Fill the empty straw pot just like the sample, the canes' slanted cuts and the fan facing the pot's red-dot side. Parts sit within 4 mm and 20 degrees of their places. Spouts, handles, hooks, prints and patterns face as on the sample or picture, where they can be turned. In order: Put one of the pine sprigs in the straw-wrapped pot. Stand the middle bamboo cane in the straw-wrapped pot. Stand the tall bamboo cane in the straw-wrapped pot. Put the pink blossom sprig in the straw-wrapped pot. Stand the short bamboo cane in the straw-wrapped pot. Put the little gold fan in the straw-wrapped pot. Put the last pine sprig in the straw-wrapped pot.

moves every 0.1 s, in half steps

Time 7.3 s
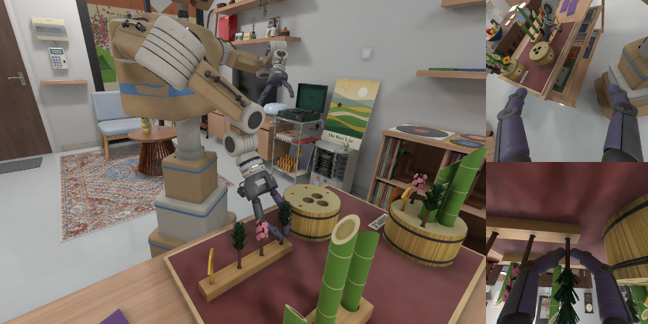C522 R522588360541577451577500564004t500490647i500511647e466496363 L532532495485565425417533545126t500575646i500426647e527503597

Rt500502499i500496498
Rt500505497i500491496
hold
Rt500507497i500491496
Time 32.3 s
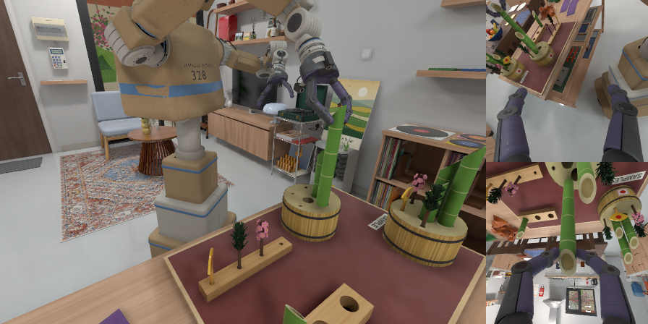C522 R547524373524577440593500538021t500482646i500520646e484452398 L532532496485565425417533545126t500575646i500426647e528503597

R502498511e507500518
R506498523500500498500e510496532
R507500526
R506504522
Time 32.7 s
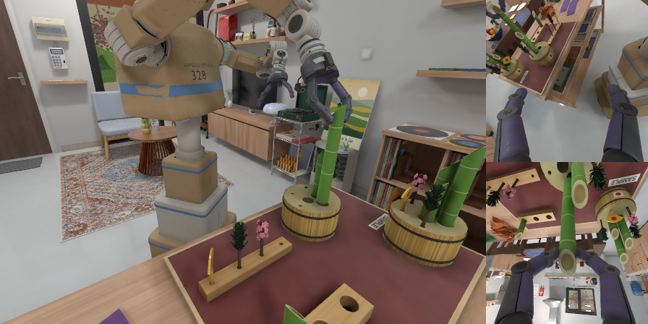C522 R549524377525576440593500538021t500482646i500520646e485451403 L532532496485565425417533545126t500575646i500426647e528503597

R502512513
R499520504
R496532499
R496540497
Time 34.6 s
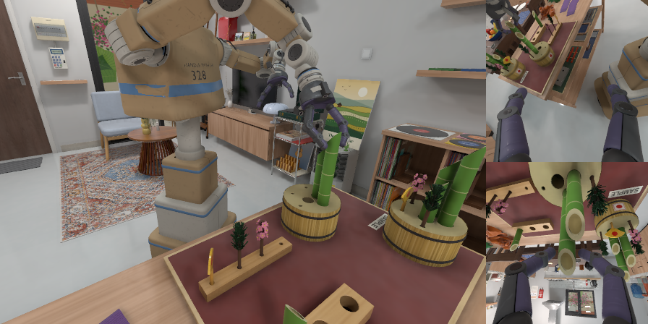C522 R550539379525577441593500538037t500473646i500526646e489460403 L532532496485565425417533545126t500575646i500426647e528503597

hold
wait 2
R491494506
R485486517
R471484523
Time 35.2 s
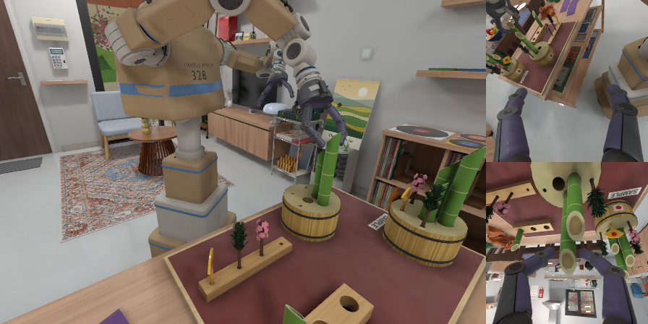C522 R549538381525577441593500538038t500473646i500527647e489459403 L532532496485565425417533545126t500575646i500426647e528503597

R455490522500498500500e487476493
R441508513500494500500e484480479
R425532496500492500500e482488466
R420550481502492500500e483502458
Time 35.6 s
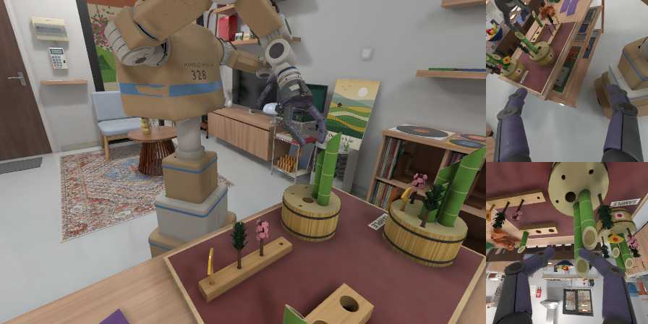C522 R539539384527576441591499541038t500473646i500527647e485454399 L532532496485565425417533545126t500575646i500426647e528503597

R422560469502490502500e487516451
R428566462500490502500e491530450
R433570457500490500500e492540448
R439570454500490500500e490546447
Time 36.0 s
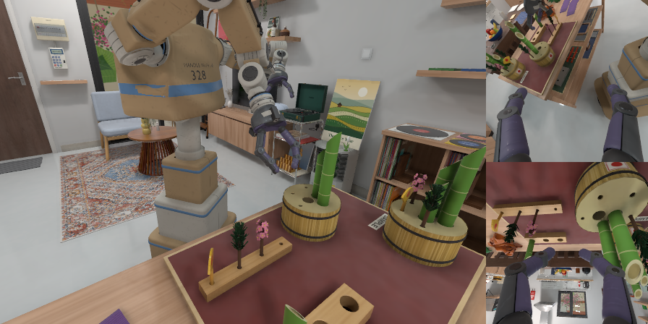C522 R522555376532576444587499549038t500473646i500527647e483460388 L532532496485565425417533545126t500575646i500426647e528503597

R442574450500490502500e482560435
R446574451502490500500e464578418
R448574450500490500500e446592408
R455572449500492500500e433590414
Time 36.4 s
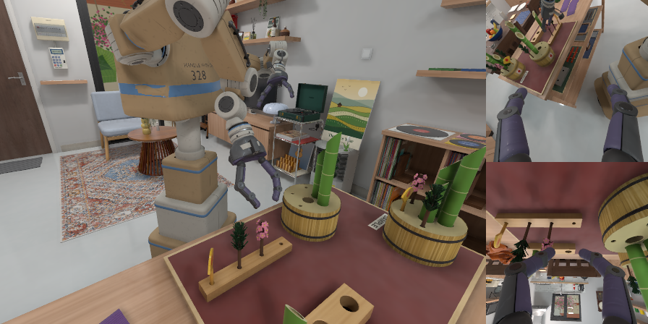C522 R511572365535577447583500555038t500473646i500527647e475476371 L532532496485565425417533545126t500575646i500426647e527503597

R464564455500494500500e428578428
R476548465e434560449
R488532475e451542466
R497518485e469526482
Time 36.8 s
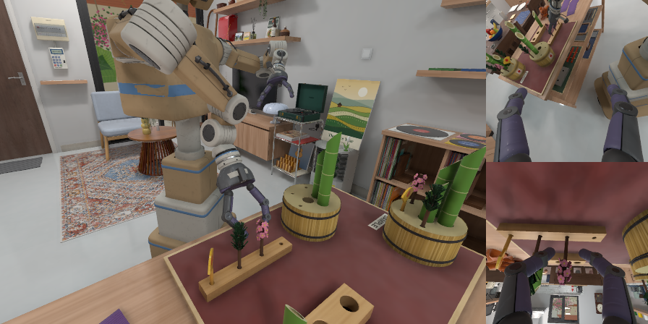C522 R505584357536577447582500557038t500473646i500527647e462489359 L532532495485565425417533545126t500575646i500426647e527503597

R499506496
hold
hold
hold
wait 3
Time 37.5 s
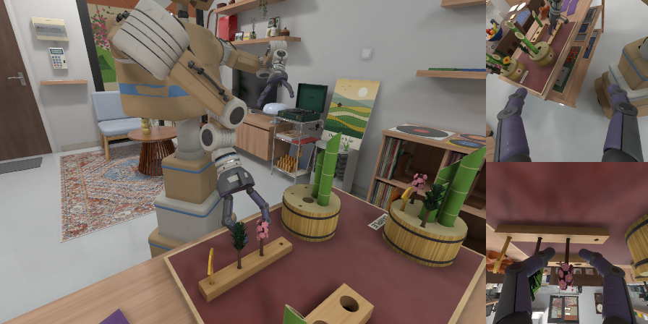C522 R505585356537577448582500557038t500473646i500527647e460491358 L532532495485565425417533545126t500575646i500426647e528503597

R501496504
hold
hold
R498498502
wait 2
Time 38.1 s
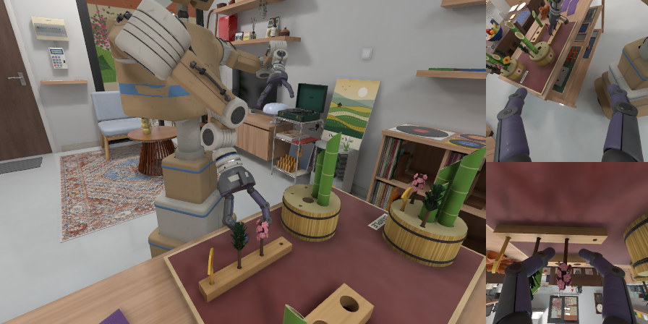C522 R506585356537577448582500557038t500473646i500527647e461491359 L532532495485565425417533545126t500575646i500426647e528503597

hold
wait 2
R501502496t500505500i500495500
R506506489e489510494
R509510483t500505500i500495500e481518492
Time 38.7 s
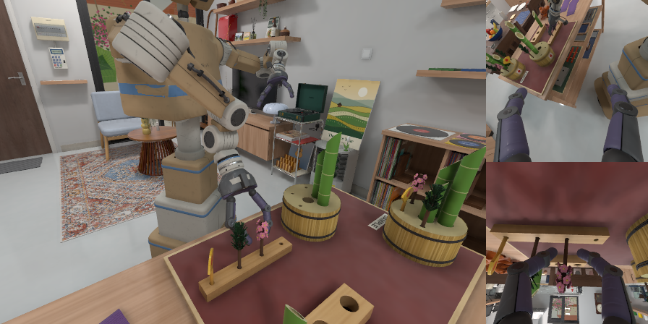C522 R507586355537577448582500557031t500476646i500524647e460492358 L532532495485565425417533545126t500575646i500426647e528503597

R510512481t500505500i500495500e479520490
R507510483498498500500t500504500i500495500e483516491
R506504489t500504500i500495500e489512496
R503500494t500504500i500495500
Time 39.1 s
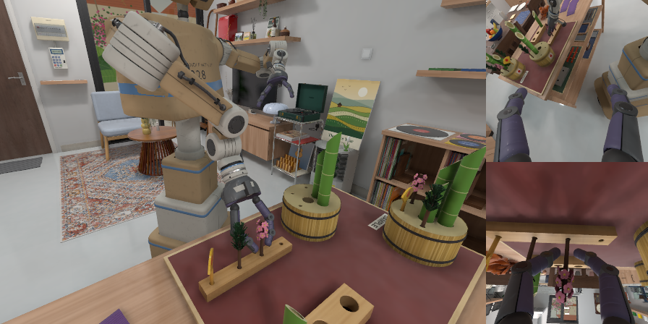C522 R509588351537576447582501558019t500482646i500518647e456495357 L532532495485565425417533545126t500575646i500426647e528503597

Rt500504500i500495500
R498498502t500504500i500495500
Rt500504500i500495500
Rt500504500i500495500
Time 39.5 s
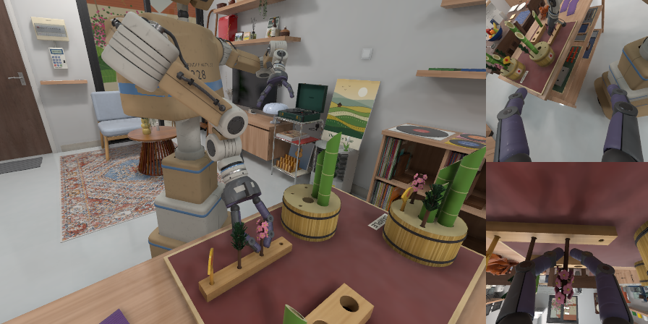C522 R509588351537576447582500558009t500487646i500513647e456496357 L532532495485565425417533545126t500575646i500426647e527503597

Rt500504500i500495500
Rt500505500i500495500
Rt500501499i500497498
Rt500504498i500492496
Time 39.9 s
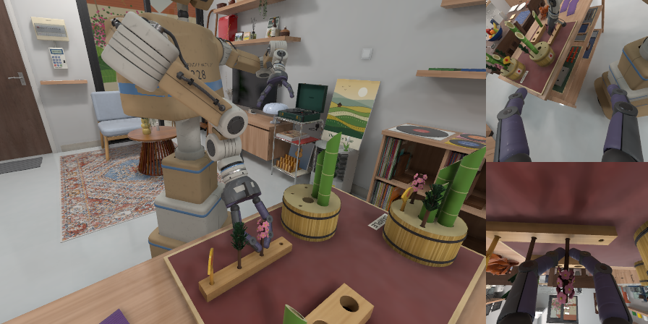C522 R509588351537576447582500558004t500489646i500510647e456496356 L532532495485565425417533545126t500575646i500426647e527503597

Ri500491495
Rt500506498i500492497
hold
R498494502
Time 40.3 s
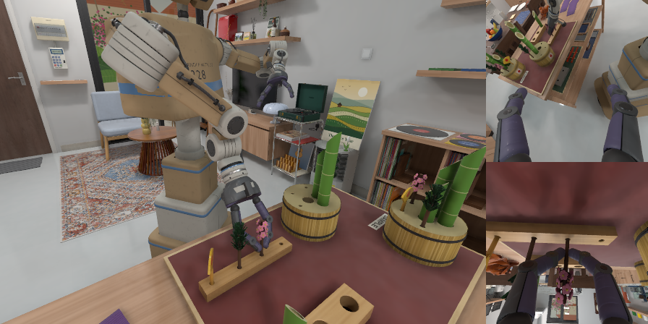C522 R509588351537576447582500558002t500490646i500509646e456496356 L532532495485565425417533545126t500575646i500426647e527503597

R498478500
R500458502
R504440509500498498500
R511432518500494500500
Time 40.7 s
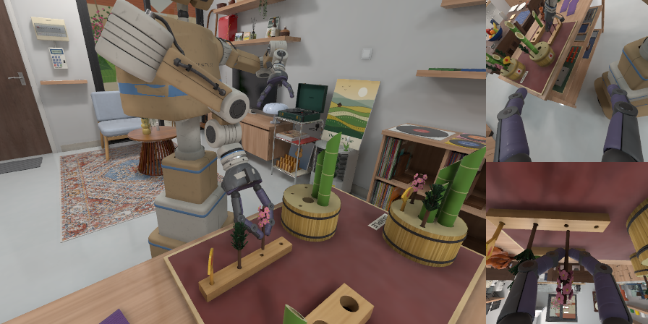C522 R510579352538576448581500559002t500490646i500509646e454492355 L532532495485565425417533545126t500575646i500426647e527503597

R527436542500492500500e537466517
R545438563500490500500e564464536
R555448577500488500500e586450553
R558458584500488502500e587446567
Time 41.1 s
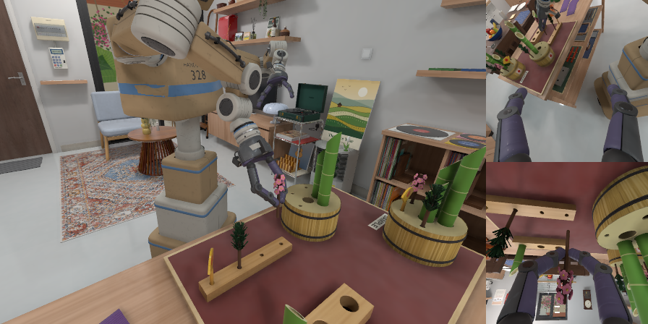C522 R520567366543576452575499566002t500490646i500509646e466483362 L532532495485565425417533545126t500575646i500426647e528503597

R559466584500488502500e582456574
R559476586500490500500e573464579
R561482587500492500500e568478584
R561488585e561486589
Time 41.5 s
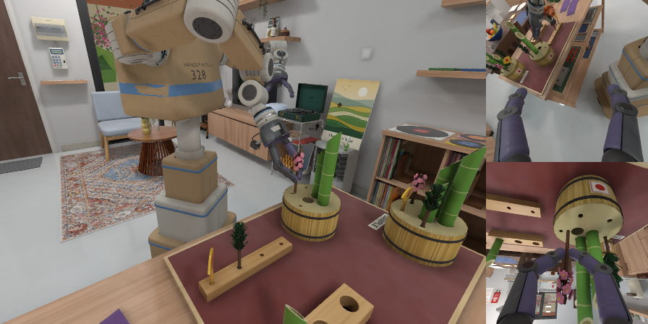C522 R534563385545577454571500571002t500490646i500509646e482475379 L532532496485565425417533545126t500575646i500426647e527503597

R555494577e551492587
R548498568e539502574
R532504547e524512547
R514510523e513512527
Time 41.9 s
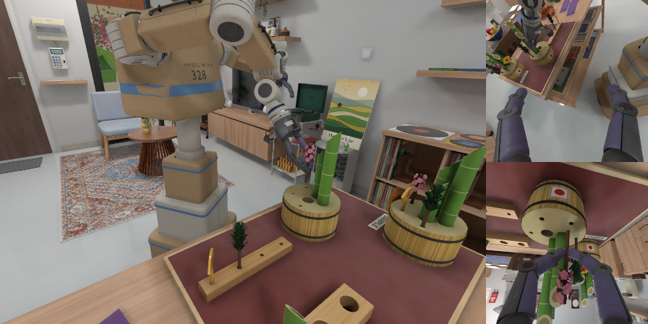C522 R543563398545577454571500571002t500490646i500509646e491475395 L532532496485565425417533545126t500575646i500426647e528503597

R504506509
hold
hold
hold
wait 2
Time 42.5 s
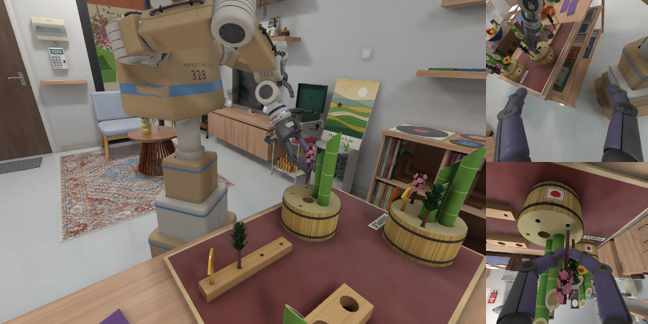C522 R544564399545577455571500571002t500490646i500509646e492475397 L532532496485565425417533545126t500575646i500426647e527503597

R495498495
hold
hold
hold
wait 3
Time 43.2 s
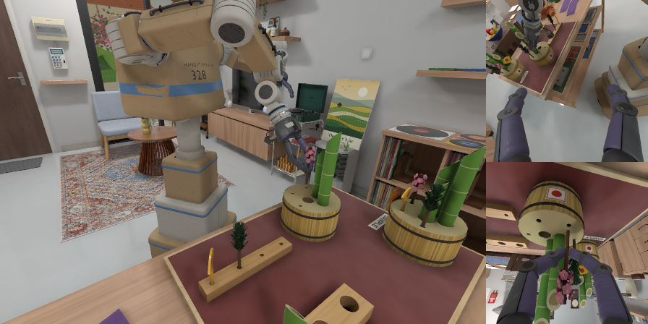C522 R544564399545577455571500571002t500490646i500509646e492475396 L532532496485565425417533545126t500575646i500426647e528503597

R498506500498500502500
R500514502497500504500
R500518502
R498522500
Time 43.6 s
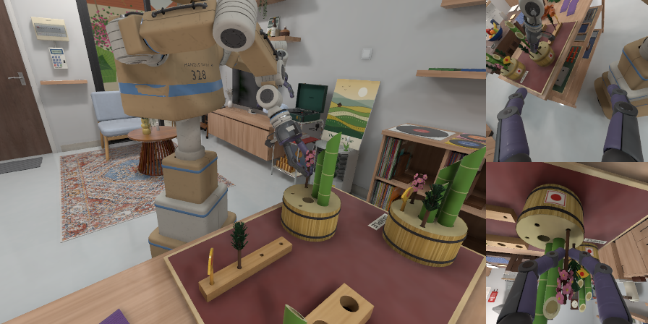C522 R544568399544577454571502571002t500490646i500509646e492478398 L532532496485565425417533545126t500575646i500426647e528503597

R496528499
R496528499
R496524499
R496516499
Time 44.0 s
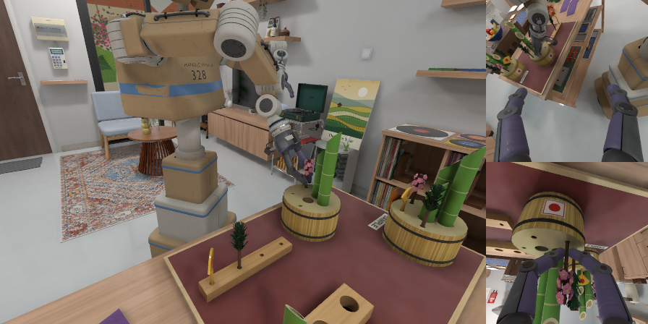C522 R544574399544577454571502571002t500490646i500509646e493483399 L532532496485565425417533545126t500575646i500426647e528503597

R496506499
hold
hold
Rt500503499i500497499
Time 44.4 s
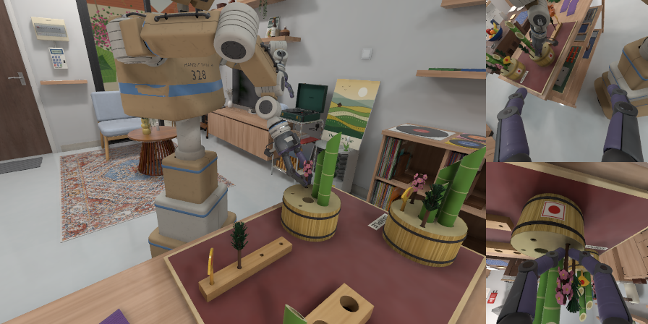C522 R544575399544577454571502571002t500490646i500509646e493483399 L532532496485565425417533545126t500575646i500426647e528503597

Rt500499500i500499500
Rt500498500i500502500
Rt500496500i500504500
Rt500490500i500511500
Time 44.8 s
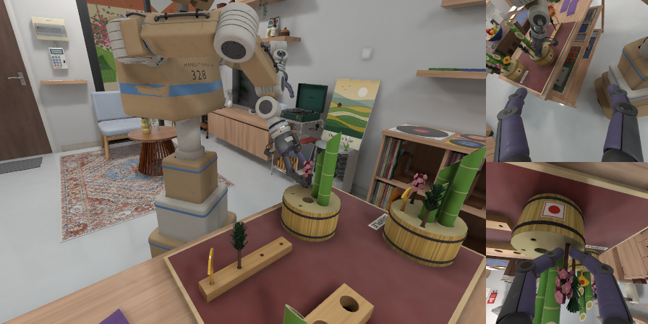C522 R544575399544577454571502571009t500486646i500512647e493483399 L532532496485565425417533545126t500575646i500426647e528503597

Rt500481500i500520500
hold
hold
hold
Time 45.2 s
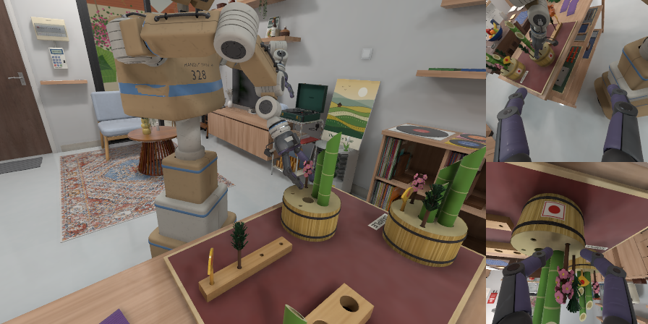C522 R544575399544577454571502571044t500469646i500530647e493483399 L532532496485565425417533545126t500575646i500426647e528503597

hold
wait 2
R489496504
R476492510
R461488503
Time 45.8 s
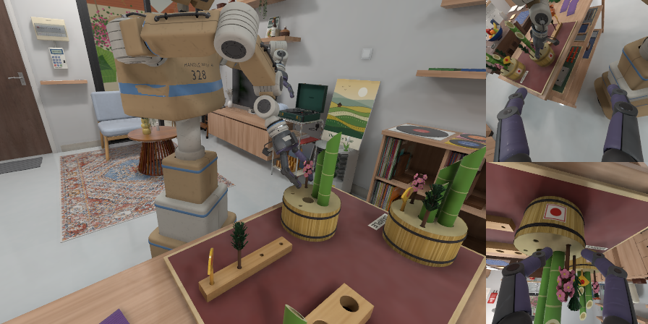C522 R542574400544577454571502571046t500468646i500531647e493483399 L532532496485565425417533545126t500575646i500426647e528503597

R450486483
R446486453500502500500
R447488425500508500500e471482440
R452488408500514500500e465480436
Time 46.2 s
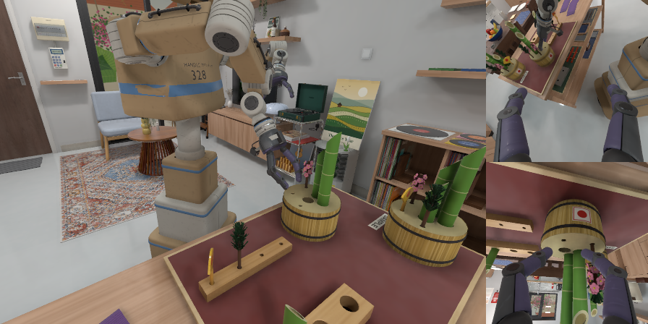C522 R531571391543577453572502569046t500468646i500531647e489480389 L532532496485565425417533545126t500575646i500426647e528503597

R457488402500518500500e459482435
R462490401500520500500
R462490401500522500500
R464490400500522500500
